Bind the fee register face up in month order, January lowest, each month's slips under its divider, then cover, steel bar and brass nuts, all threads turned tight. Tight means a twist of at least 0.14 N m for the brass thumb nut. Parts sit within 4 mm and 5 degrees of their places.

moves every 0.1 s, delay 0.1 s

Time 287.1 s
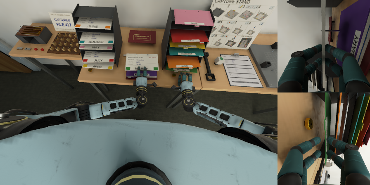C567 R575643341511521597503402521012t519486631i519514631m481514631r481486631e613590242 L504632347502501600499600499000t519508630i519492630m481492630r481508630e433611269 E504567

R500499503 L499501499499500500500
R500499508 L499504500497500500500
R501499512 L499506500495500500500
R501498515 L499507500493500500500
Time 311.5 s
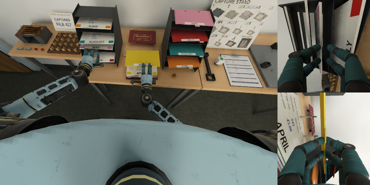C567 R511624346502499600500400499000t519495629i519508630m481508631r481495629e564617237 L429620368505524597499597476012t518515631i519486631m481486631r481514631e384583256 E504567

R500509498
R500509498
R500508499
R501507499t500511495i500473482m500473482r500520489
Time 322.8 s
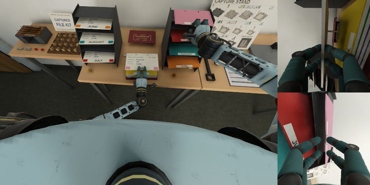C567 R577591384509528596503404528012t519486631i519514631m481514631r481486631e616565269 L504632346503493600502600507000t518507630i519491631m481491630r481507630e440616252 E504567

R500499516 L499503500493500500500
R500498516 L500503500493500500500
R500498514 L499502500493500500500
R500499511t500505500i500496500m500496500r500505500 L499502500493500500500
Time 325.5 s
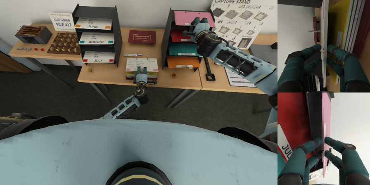C567 R577590386509523597502403523000t519495630i519508630m481507630r481495630e615567270 L504636347503532595499595468009t518513630i519487631m481487630r481513631e443617247 E504567

R496495446512499499500e517496465 L499498485
R496495445511499499500e515493466 L498497480
R492497446510499499500 L495495480502500500500
R485501449508499499500 L490491484505500500500r500498500
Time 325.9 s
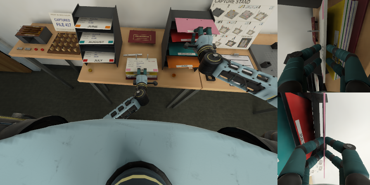C567 R576588368508510599501400510000t519495630i519508630m481508630r481495630e621565258 L504636343503534594499594466009t518513630i519487631m481488630r481513631e442617244 E504567

R471506459506499500500 L479485495509500500500t500500501i500499500m500499501r500501500
R455511472504499500500 L465481508515500500500t500501501
R441514484 L454477520518500499500m500498501r500503501
R434514491 L449476528520501499500t500501501i500499500
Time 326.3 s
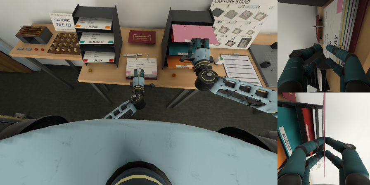C567 R568590354507502600500400502000t519495630i519508630m481508630r481495630e622567254 L498631341503526597499597474010t518513630i519487631m481487630r481513630e436617241 E504567

R432511493501499500500e465539537 L447475531519501499500
R431508491e461536536 L447474532517501499500
R432506489502498500500e457534533 L447473531513501499500t500501500
R432505487t500515492i500475485m500476486r500522487e453533530 L447472531509501500500
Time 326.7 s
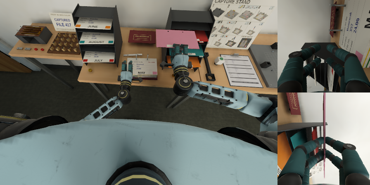C567 R546594351506501600500400501000t519496630i519508630m481508630r481495630e611580266 L481623351504504600500600496012t518514631i519486631m481486631r481514631e422614244 E504567

R434511486501498500500e451532524 L447471531503501500500
R437520487501498500500e450530518 L447471531497501501500
R444533490501497500500e452528511 L447470531491501501500e458474521
R452544495e455524505 L447470530487501501500e453465527
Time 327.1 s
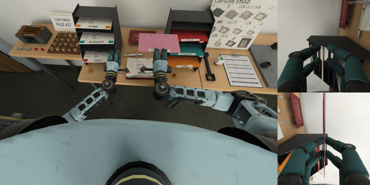C567 R523598346504500600500400500000t519495630i519508630m481508630r481495630e595592275 L463613362506499600500600501013t518515631i519486631m481486631r481515631e410609249 E504567

R462550498e460521501 L448472531485501501500e452456530
R470552500e465517498 L448474532483501501500
R479546500e473513497 L451476533484500501500
R488534500500499500500 L457479534487500501500
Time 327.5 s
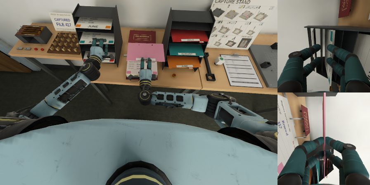C567 R508614345503498600500400498000t519495630i519508630m481508630r481495630e580600276 L444604373507515599499599485013t518515631i519485631m481486631r481515631e394595258 E504567

R495522500 L467484530491500500500
L479489524
L489493514498500500500
L495497506
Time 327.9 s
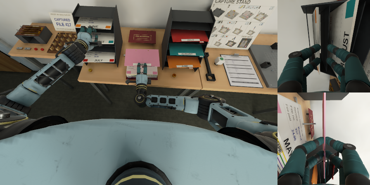C567 R505623346503498600500400498000t519495630i519508630m481508630r481495630e575602275 L432598384507527596499596473013t518515631i519485631m481486631r481515631e387583266 E504567

L499498501
hold
hold
Ri500474484
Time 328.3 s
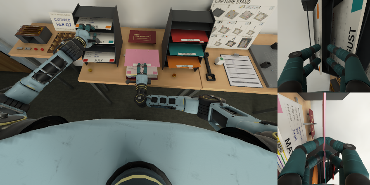C567 R504624346502499600500400499000t519495630i519508630m481508630r481495630e575602275 L430598386507528596498596472013t518515631i519485631m481486631r481515631e387583268 E504567

hold
hold
R503499499 L503500498
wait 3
L501499499
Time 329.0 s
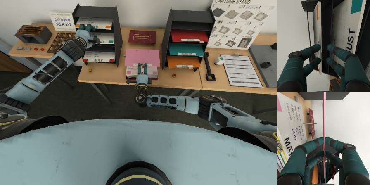C567 R505624346502499600500400499000t519495630i519508630m481508630r481495630e575602275 L431598386507528596498596472013t518515631i519485631m481486631r481515631e388583268 E504567

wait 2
R501502499
R501506498
R501510498
R500512497
R501511498
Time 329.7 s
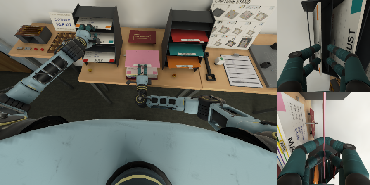C567 R505626346502498600500400498000t519495630i519508630m481508630r481495630e575603274 L431598386507528596498596472013t518515631i519485631m481486631r481515631e388583268 E504567

R501509498
R501508498
R500507498t500514493i500474483m500476485r500521487
R500507499499500500500
